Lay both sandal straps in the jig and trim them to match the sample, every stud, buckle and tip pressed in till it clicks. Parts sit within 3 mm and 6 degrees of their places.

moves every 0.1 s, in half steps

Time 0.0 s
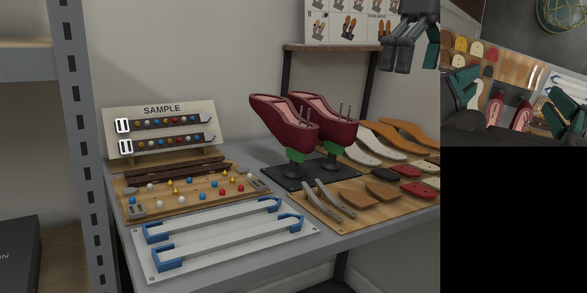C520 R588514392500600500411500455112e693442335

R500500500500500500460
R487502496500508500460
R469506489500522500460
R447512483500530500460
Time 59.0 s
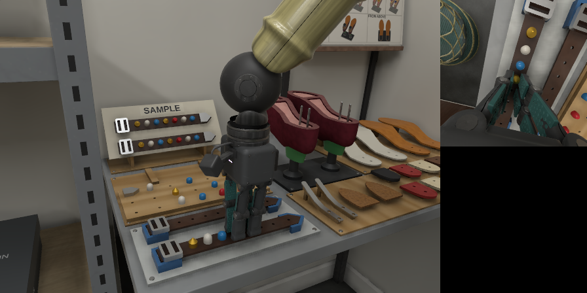C520 R510574360500600500458500591012e586424340

hold
hold
R500502500500500500511
hold
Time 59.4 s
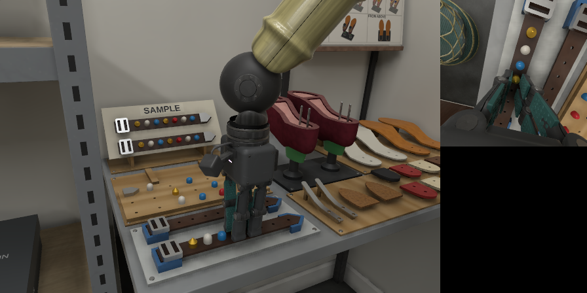C520 R510573360499600500458500591023e586424340

hold
hold
R500494503
R501478504
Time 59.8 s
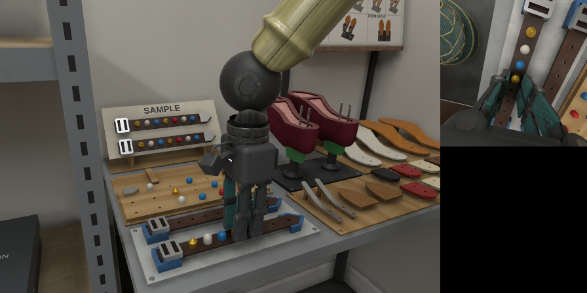C520 R510573360500600500458500591023e587424340

R503468523
R505472549e533506518
R508486575e533522532
R510496588e529530536
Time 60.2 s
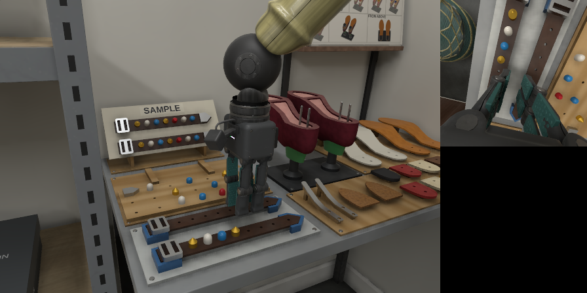C520 R512568372500600500458500591023e593425343

R510500590e523534536
R510498593e522536535
R512502592e518538534
R512504592e515538531
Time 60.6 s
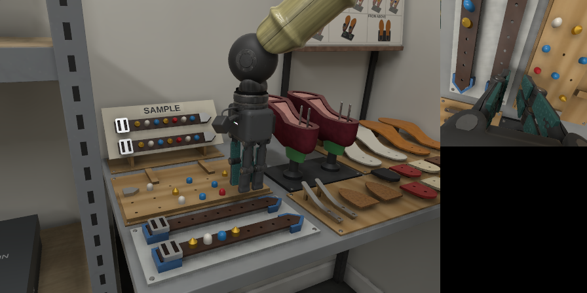C520 R514568392500600499458500591023e598433351

R508514575e505536527
R507530551501500499500e496534524
R503536525
R500528508
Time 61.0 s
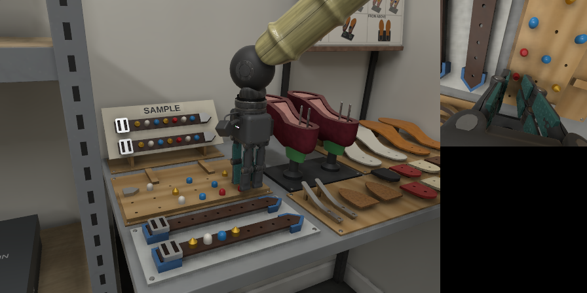C520 R516574402501600500458501591023e598441357

R497516500
R499508499
hold
hold
hold
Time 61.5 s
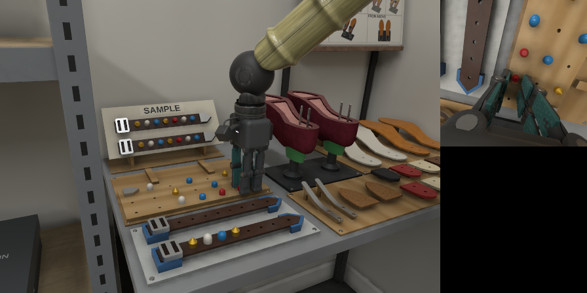C520 R515575402500600500458500591023e597442357

hold
R500502500
hold
R500502500
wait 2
R500502500500500500477
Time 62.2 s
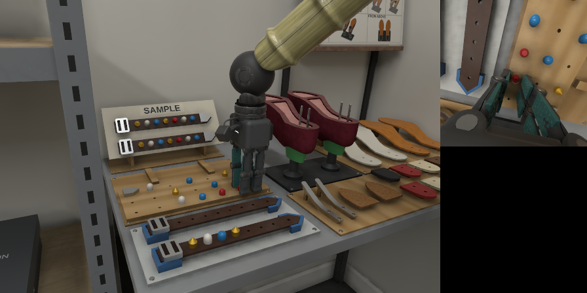C520 R515576402500600500458500591023e597442357

hold
hold
hold
hold
hold
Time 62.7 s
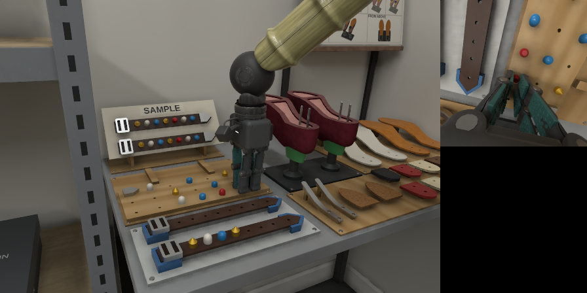C520 R515576402500600500458500591012e597442357

R500492497
R500478494
R501470476
R500476448e508468480
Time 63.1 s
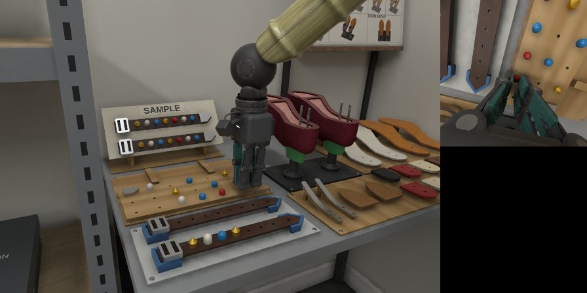C520 R516571398500600500458500591012e598438355

R500486428e504466476
R501496418
R501498412
R501500409e488464469
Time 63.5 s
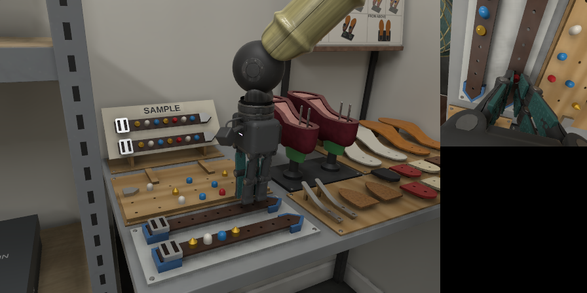C520 R516570380500600501458499591012e597430348

R501500415e490470473
R501500424
R500502439
R499504455
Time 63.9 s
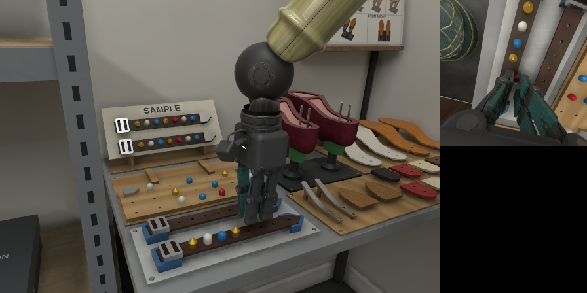C520 R516570365500600501458499591012e593423342

R501506470
R500506489
R500504497
hold
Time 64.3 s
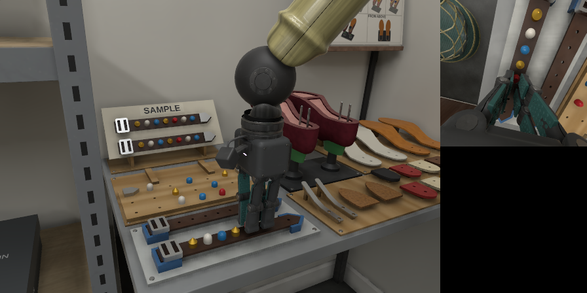C520 R516572362500600500458500591012e591422340

hold
R500500500
hold
hold
hold
R500498500
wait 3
R500504500
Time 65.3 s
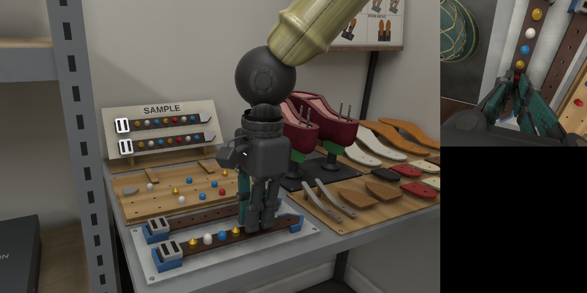C520 R516572362500600500458500591012e591422340

R500508500
R500510500e500508506
R500512500
R500518500
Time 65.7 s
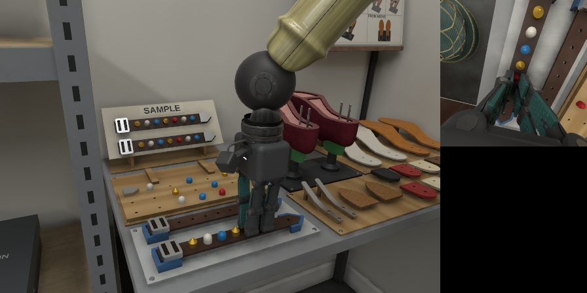C520 R516573362500600500458500591012e591424341

R500524500
R500526500
R500524500
R500514500
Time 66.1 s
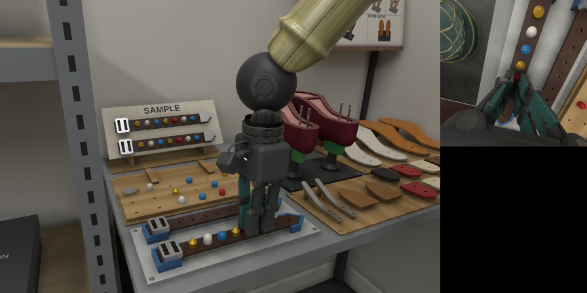C520 R516574362499600500458500591012e591424342

R500504500
R500502500
hold
hold
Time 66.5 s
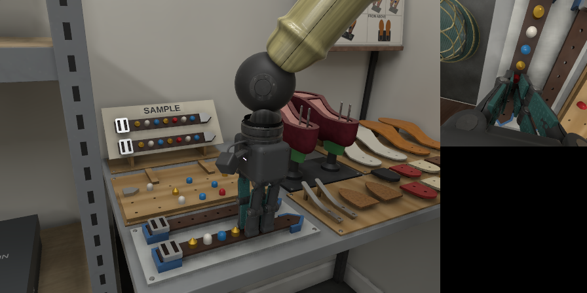C520 R516574362500600500458500591012e590424341

R500502500500500500511
hold
hold
hold
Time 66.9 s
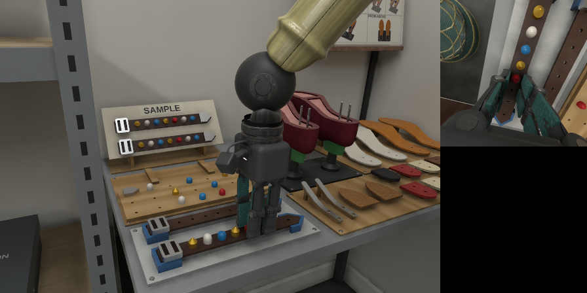C520 R516574362500600500458500591023e590423341

R500494500
R499478501e517492500
R486466512e517496503
R464468529e502508507
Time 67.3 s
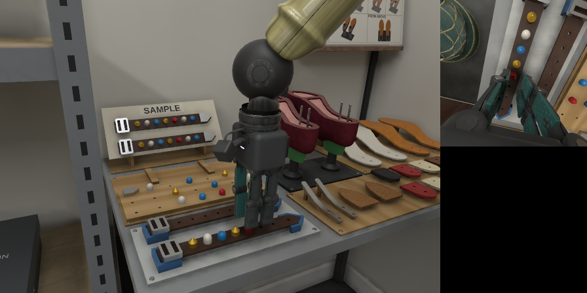C520 R514568364500600500458500591023e593422341

R443480545e482524516
R432494554e468536522
R430500558e461542523
R430500558e458544521
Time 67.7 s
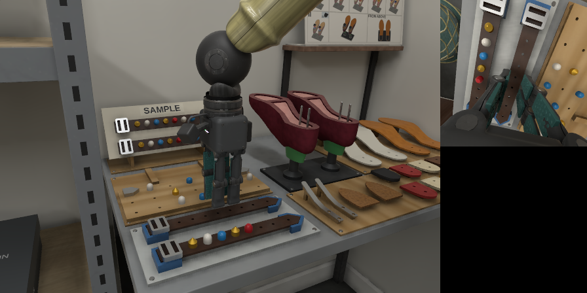C520 R499567376500600500458500591023e587430345

R429502556e457546519
R430506555e455548518
R443518545e459548516
R464534529
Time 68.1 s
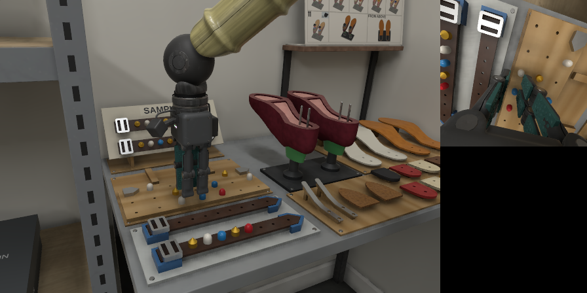C520 R486570387501600500458501591023e577440349

R482538513
R496530504
R500518500
R500508500
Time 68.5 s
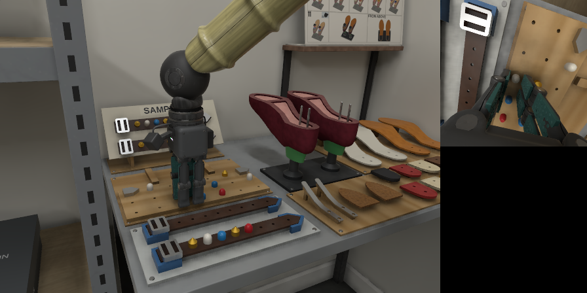C520 R485575388500600500458500591023e574445351

hold
hold
R501500499
hold
hold
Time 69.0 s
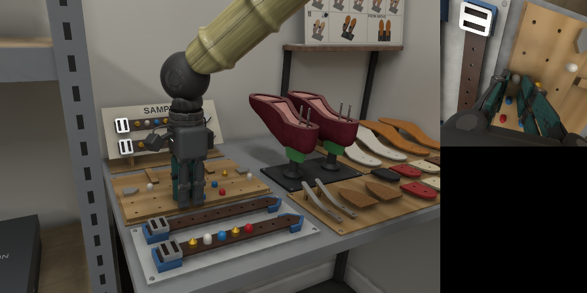C520 R485575388500600500458500591023e574445351

R500500500500500500476
hold
hold
hold
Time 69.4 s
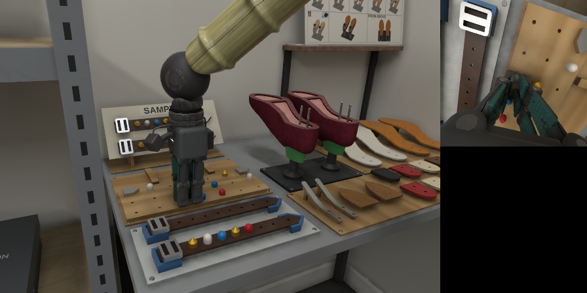C520 R485576388500600500458500591012e574445351

R500490500
R503472497
R518462487e527470492
R545470471e542458491
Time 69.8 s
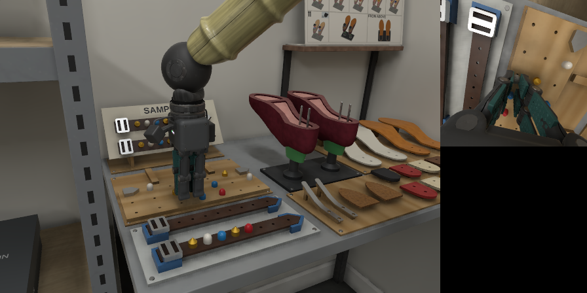C520 R486571387500600500458500591012e576441349

R567484459e551450488
R580492452e555450486
R585498446e555452483
R587500447e552454481
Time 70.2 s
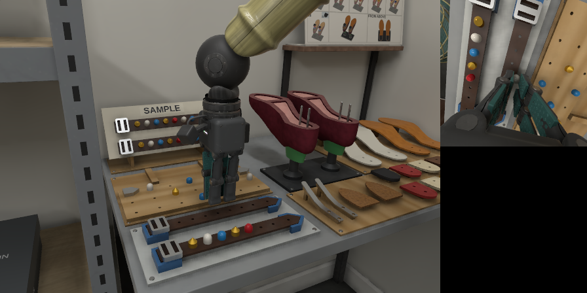C520 R503568376499600501458499591012e588430346

R581500450e548460479
R573500453e542466482
R559506462
R542512477
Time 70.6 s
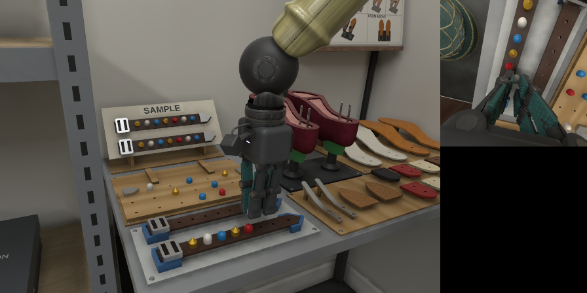C520 R519569367500600501458499591012e597422342

R521514487
R508512494
R501508499
hold
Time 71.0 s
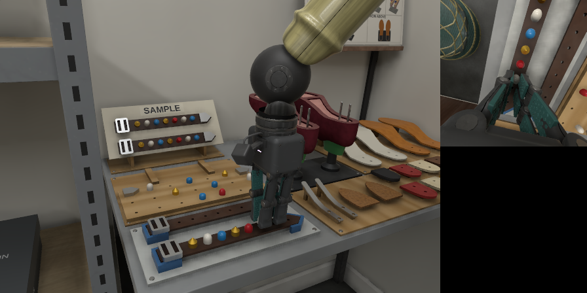C520 R522571365500600500458500591012e597422342

hold
hold
R499502501
R499508501
R500512500
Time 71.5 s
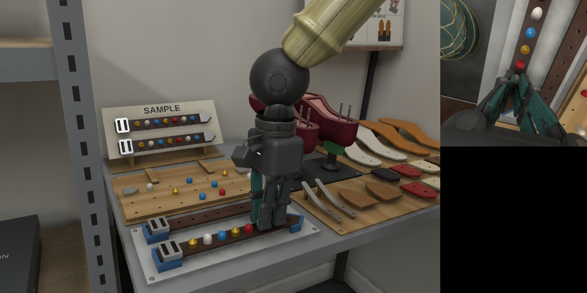C520 R522573365500600500458500591012e596423342

R500512500
R500516500
R500524500e490514510
R500526500
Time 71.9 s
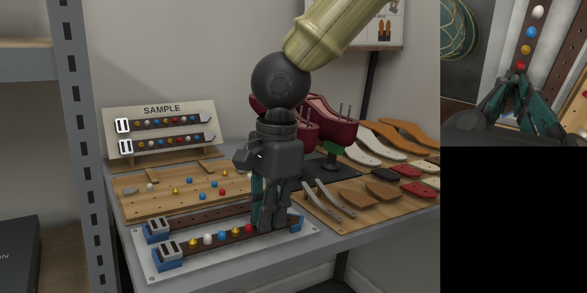C520 R522574365499600500458500591012e596423343

hold
R500514500
R500504500
R500502500
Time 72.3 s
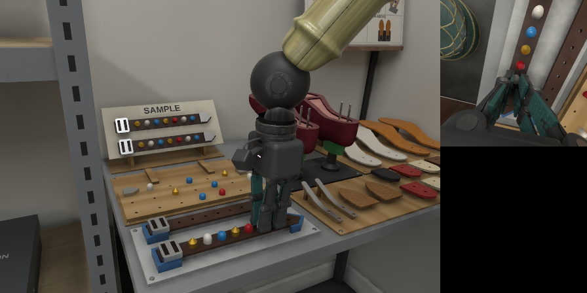C520 R522573365500600500458500591012e596423343

hold
hold
R500502500500500500512
hold
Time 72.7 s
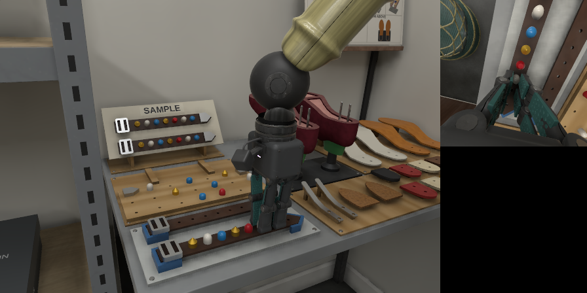C520 R522574365500600500458500591019e596423342

hold
hold
R497492503
R494474506
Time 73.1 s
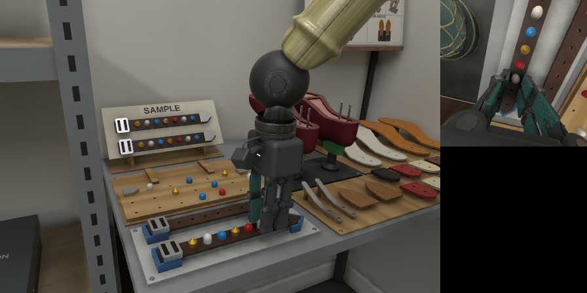C520 R521572365500600500458500591024e596423342

R481466520e513498501
R458474543e499518516
R440490562e478536526
R428498572e464546529
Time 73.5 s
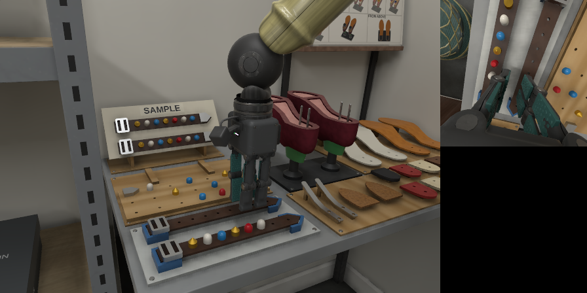C520 R511568376500600500458500591024e595426345

R425500575e458552529
R425502575e455554529
R438514565e457552525
R457530545e462546519
